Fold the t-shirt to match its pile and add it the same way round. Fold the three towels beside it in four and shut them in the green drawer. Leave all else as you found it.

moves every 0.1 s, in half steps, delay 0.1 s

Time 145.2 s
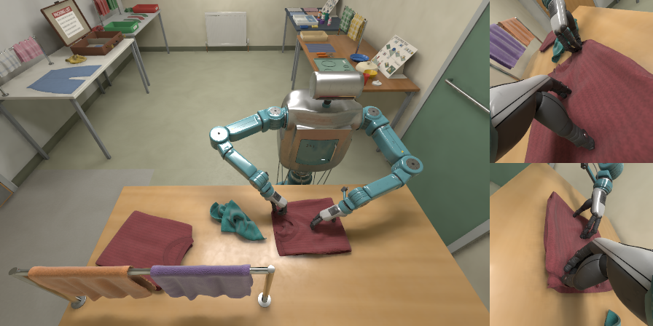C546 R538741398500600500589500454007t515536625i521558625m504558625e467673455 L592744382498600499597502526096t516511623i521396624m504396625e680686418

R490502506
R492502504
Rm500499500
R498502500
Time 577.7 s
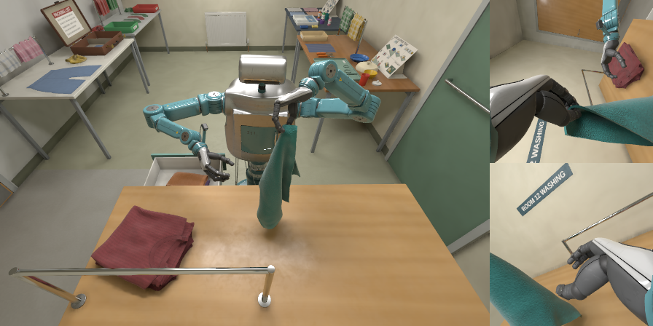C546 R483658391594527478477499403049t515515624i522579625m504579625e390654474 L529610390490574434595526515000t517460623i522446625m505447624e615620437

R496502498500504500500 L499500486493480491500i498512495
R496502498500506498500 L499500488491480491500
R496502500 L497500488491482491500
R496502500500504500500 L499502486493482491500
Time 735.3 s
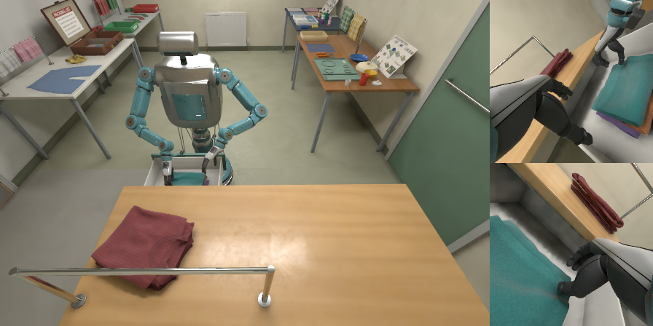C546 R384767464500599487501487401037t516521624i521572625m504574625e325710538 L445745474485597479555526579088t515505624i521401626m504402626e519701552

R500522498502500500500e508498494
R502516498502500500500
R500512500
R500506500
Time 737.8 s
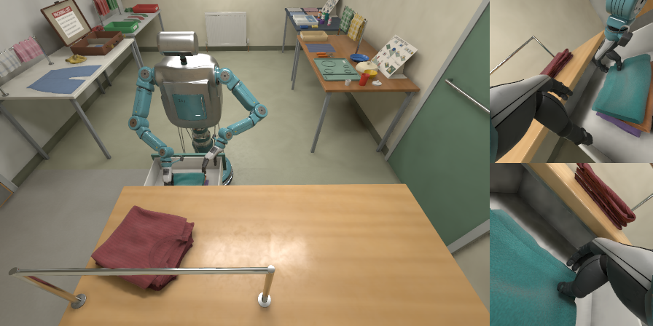C546 R384774459500600490500490400038t516520624i521573625m504574625e330709535 L445745474485597479555526579088t515505624i521401626m504402626e519701552

Rt499502500
hold
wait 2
R500500500496500500500t500501500
R500498500494500500500
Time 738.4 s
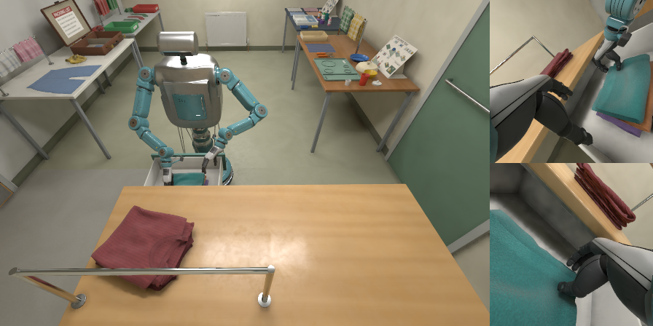C546 R384774459500599489500489401038t515521624i521573625m504574625e330709535 L445745474485597479555526579088t515505624i521401626m504402626e519701552

R500498502490500500500t500505500i500498500m500499500
R498500504488500500500t500502500m500498500
R498500504486498500500t500503500m500499500
R498498504484498500500t500507499i500496500m500497500
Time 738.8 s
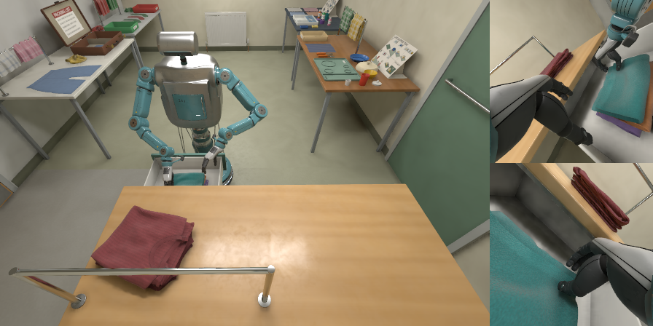C546 R384773459500598481501481402034t515522625i521571625m504572625e329711538 L445745474485597479555526579088t515505624i521401626m504402626e519701552

R498502506482500500500t500502500i500499500m500499500
R500502506484500500500t500506499i500497500m500498500
R500502506494500500500t499501500m500497500
R500502504504500500500t500504499i500497499m500499499
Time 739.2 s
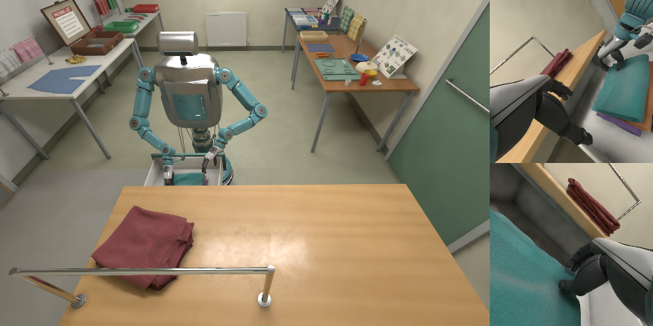C546 R384773460500596471501471404028t516526624i521569625m504570625e328713541 L445745474485597479555526579088t515505624i521401626m504402626e519701552

R500504502512500500500t500500501i500499500m500499500
R500506500514500500500t500501500i500499500
R500504498516500500500t500507498i500495499m500497500
R500504498516500500500t500499500i500499500m500497500
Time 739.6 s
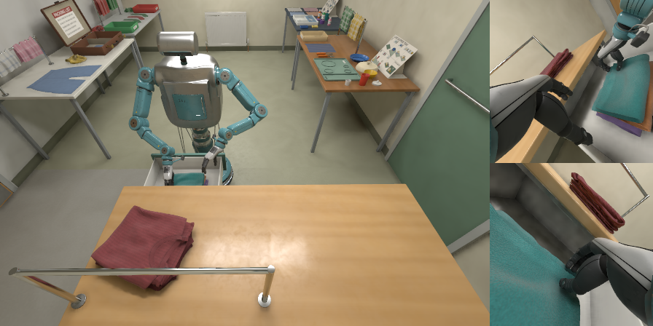C546 R384774461500598479501479402024t516528624i521567625m504569625e328712540 L445745474485597479555526579088t515505624i521401626m504402626e519701552

R500504498516500500500t500502500i500499500m500499500
R500504496516500500500t500506499i500498500m500499500e506484478
R500504496518500500500t501510498i500495499m500498499
R500502496516500500500t500507498
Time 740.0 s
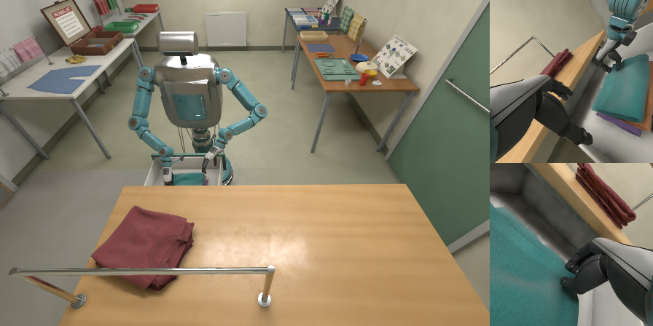C546 R384775461500600492501492400017t516533623i521564625m504567625e329710536 L445745474485597479555526579088t515505624i521401626m504402626e519701552

R500502496514500500500t500503500i500498500m500499500
R500502498514500502500t499499501i500500501
R500502498512500502500t500497502i500502501
R500500498508500500500i500501500
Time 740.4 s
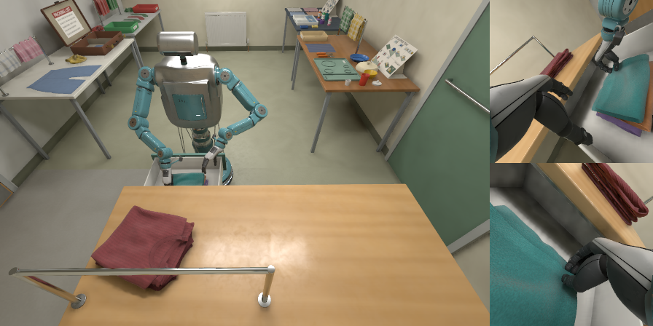C546 R384775460500600503501503400012t516537623i521562625m504566625e331707533 L445745474485597479555526579088t515505624i521401626m504402626e519701552

Rt500497501m500499500
hold
hold
hold
Rt499497501
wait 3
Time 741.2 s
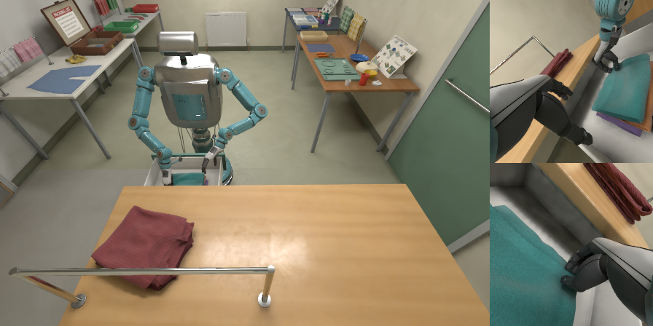C546 R384775460500600505501505400014t516534624i521563625m504565625e332707532 L445745474485597479555526579088t515505624i521401626m504402626e519701552

R500502500502500500500
R500502500506500500500
R500502498508500500500
R500502498510500500500
R500502498512500500500
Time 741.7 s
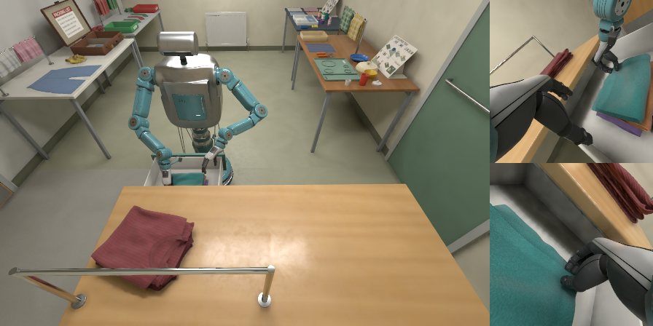C546 R384775460500600510501510400015t515534624i521563625m504565625e334706530 L445745474485597479555526579088t515505624i521401626m504402626e519701552

R500502496512500500500
R500504496512500502500m500500501
R500502498512500502500
R500502500510500500500t500498500i500501501
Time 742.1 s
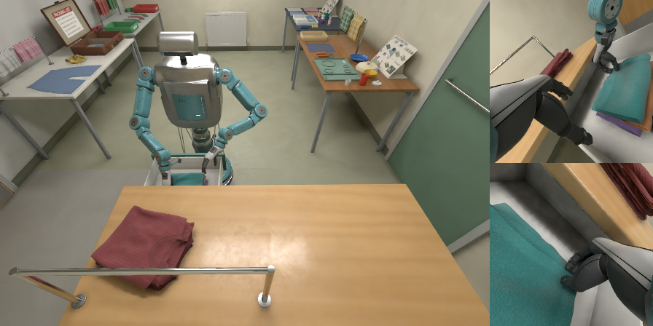C546 R384776460499598519501519402015t515534624i521563625m504565625e337704528 L445745474485597479555526579088t515505624i521401626m504402626e519701552

R500502502508500500500t500499500i500500501m500498500
R500502502506500500500t500502499m500499499
R500502504t500507498i500497499m500497499
R500504506502500500500t501514496i500492497m500496498
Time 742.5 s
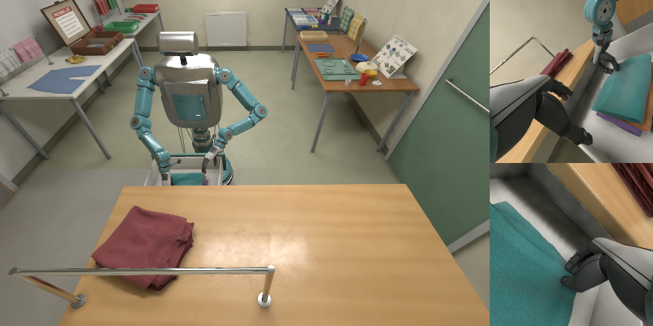C546 R384776460500597524501524403014t515534624i521563626m504563625e338703527 L445745474485597479555526579088t515505624i521401626m504402626e519701552

R500504506502502500500t502519494i500488496m500494498
R500502504502502500500
R500500504502500500500m500496499
Rt501510496i499491497m500496499
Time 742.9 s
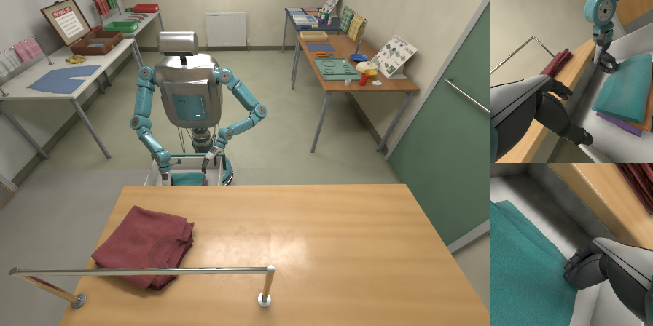C546 R384776461500597525500525403000t516545621i521558624m504559624e338703527 L445745474485597479555526579088t515505624i521401626m504402626e519701552

Rt501510496m500496499
Rt501511496m500496499
Rt502511495i499490496
Rm500496498
Rt502511495i500489496
hold
Rm501496499
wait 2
Rt501512495
